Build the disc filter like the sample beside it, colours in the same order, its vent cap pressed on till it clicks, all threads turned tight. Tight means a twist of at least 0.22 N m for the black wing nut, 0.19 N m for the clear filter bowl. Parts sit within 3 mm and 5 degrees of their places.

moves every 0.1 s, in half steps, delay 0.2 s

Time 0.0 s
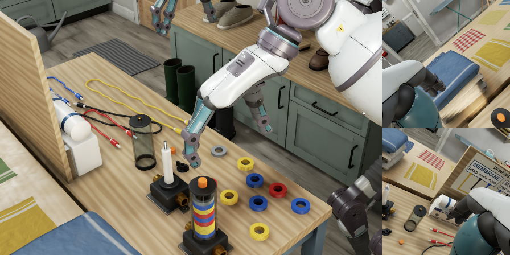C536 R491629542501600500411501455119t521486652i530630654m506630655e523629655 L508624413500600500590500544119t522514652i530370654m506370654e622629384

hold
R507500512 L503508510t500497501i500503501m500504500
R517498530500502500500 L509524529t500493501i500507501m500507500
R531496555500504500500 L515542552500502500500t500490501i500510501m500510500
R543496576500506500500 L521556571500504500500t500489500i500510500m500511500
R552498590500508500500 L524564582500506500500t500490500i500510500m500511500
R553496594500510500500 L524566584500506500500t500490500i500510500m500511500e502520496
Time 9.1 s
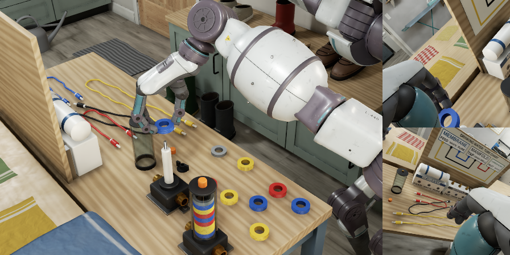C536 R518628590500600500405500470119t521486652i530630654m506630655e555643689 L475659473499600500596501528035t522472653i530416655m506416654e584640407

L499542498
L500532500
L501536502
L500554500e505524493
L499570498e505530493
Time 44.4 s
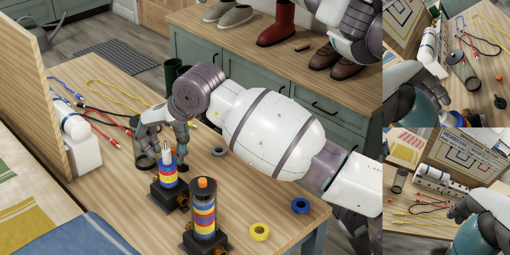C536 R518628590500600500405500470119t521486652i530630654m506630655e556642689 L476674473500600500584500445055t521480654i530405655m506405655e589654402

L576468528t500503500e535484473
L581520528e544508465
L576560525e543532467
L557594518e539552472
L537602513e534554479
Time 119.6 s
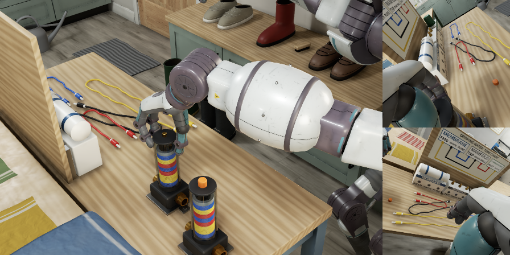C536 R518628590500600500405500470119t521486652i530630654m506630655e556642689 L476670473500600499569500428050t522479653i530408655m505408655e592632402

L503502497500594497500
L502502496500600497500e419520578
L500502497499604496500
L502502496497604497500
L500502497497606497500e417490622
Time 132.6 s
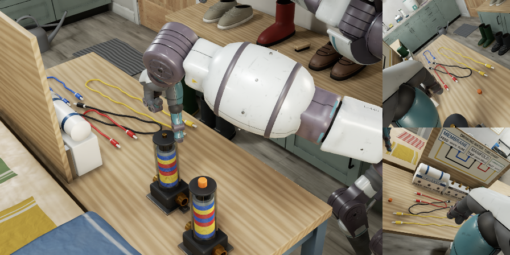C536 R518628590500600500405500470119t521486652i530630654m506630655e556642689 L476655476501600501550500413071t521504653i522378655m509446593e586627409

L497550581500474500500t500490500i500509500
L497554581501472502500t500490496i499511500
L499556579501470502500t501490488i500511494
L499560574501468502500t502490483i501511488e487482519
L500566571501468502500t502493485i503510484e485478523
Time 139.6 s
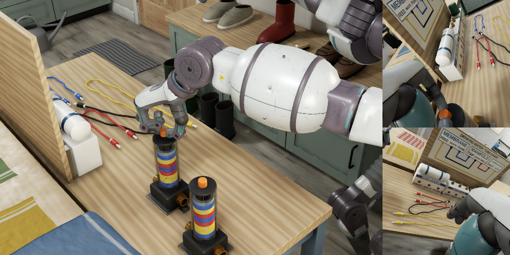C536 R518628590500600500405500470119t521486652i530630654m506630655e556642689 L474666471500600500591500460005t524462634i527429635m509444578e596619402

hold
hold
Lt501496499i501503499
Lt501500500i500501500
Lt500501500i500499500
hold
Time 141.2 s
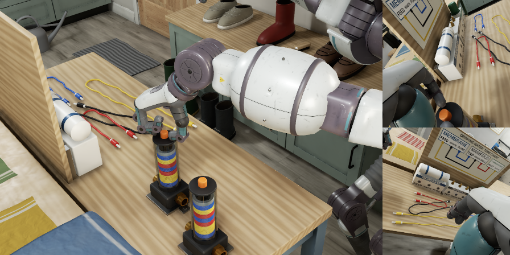C536 R518628590500600500405500470119t521486652i530630654m506630655e556642689 L474666471500600500591500459015t524467633i526418635m509445589e596619402

Lt500499500m500500502
L500494500
L500482500e501486504
L495476504
L488480507
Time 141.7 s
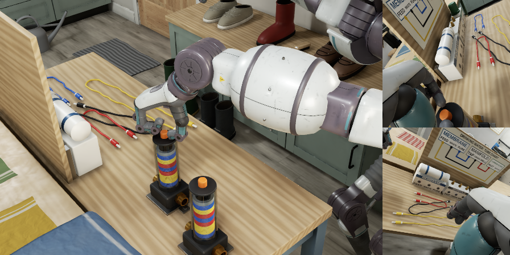C536 R518628590500600500405500470119t521486652i530630654m506630655e556642689 L474665471500600500591500459013t524465633i526418635m509446593e596618402

L482490510
L482502510
L485512507
L493514504
L500514500
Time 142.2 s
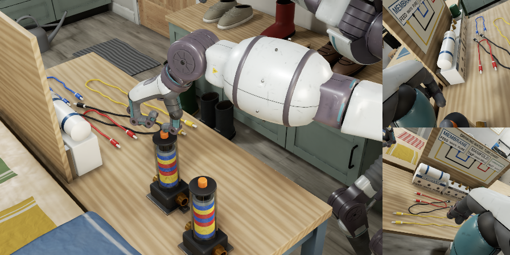C536 R518628590500600500405500470119t521486652i530630654m506630655e556642689 L471663473500600500591500460013t524465633i526418635m509445593e593618405

L502520499
L500524500
L497528500
L497532500
L497536500t501503504
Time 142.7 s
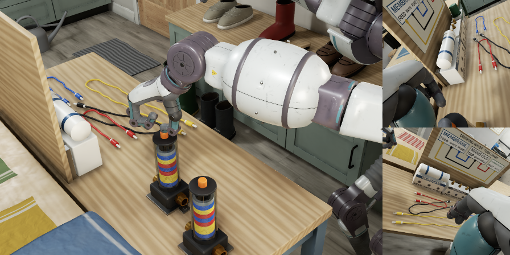C536 R519628590500600500405500470119t521486652i530630654m506630655e556642689 L471664474500600500591500460011t524463630i526418635m509445593e593618405

L496538498t501503505
Lt502504506
Lt502505507
hold
Lt502506508
L496528498t502511508i499496500e505500496
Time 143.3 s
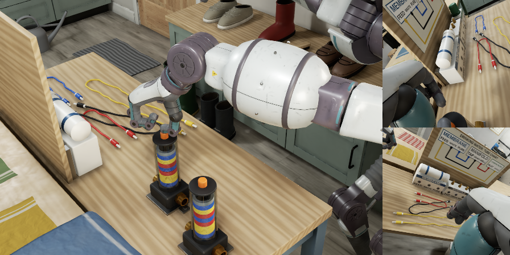C536 R519628591500600500405500470119t521486652i530630654m506630655e556642689 L471664474500600500591500460011t523463630i526418635m509445593e592619405

L496510498t503514508i499493500
L500484500t503519507i498490501
L507452502t502526509i498489506
L524426506t500526509i498494507e518464500
L540414513t496504504i499496506e526454499
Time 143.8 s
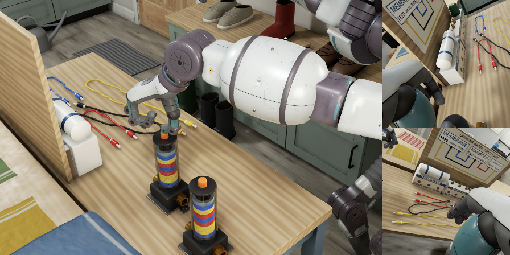C536 R518628591500600500404500470119t521486652i530630654m506630655e556642689 L470661474501600500591499459029t526477638i525410636m509445593e593616406

L552418522t497493500i499497504e530458496
L557428525t497490499e533462493
L559436524t499495500e536462493
L561440522t500499500
L554448520
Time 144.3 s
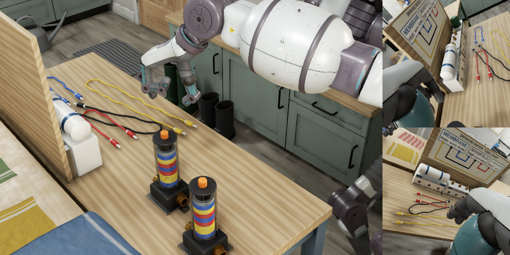C536 R518628590500600500405500470119t521486652i530630654m506630655e556642689 L484639479500600500591500460039t522483643i522402644m509445593e601605405

L543462516
L526480509e506500495
L509494505
hold
hold
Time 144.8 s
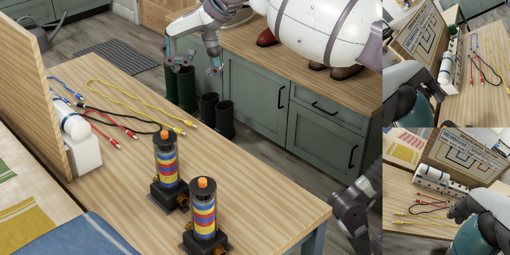C536 R519628590500600500405500470119t521486652i530630654m506630655e556642689 L494630483500600500591500460039t522482643i522402644m509445593e606602403

hold
hold
hold
hold
hold
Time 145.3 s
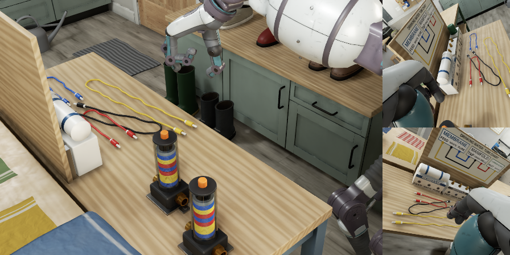C536 R518628590500600500405500470119t521486652i530630654m506630655e556642689 L494630483500600500591500459039t522482643i522402644m509445593e606602403

hold
hold
hold
hold
hold
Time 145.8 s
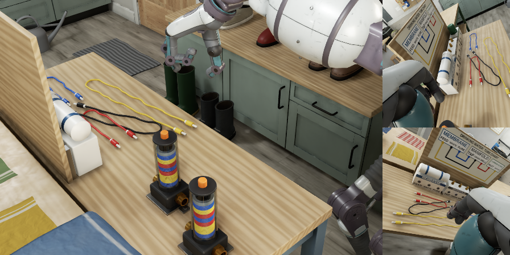C536 R518628590500600500405500470119t521486652i530630654m506630655e556642689 L494630483500600500591500459039t522482643i522402644m509445593e606602403

hold
hold
hold
hold
hold
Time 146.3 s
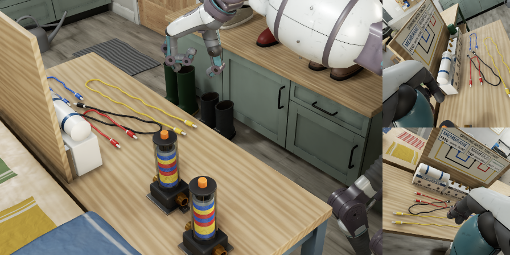C536 R518628590500600500405500470119t521486652i530630654m506630655e556642689 L494630483500600500591500459039t522482643i522402644m509445593e606602403

done
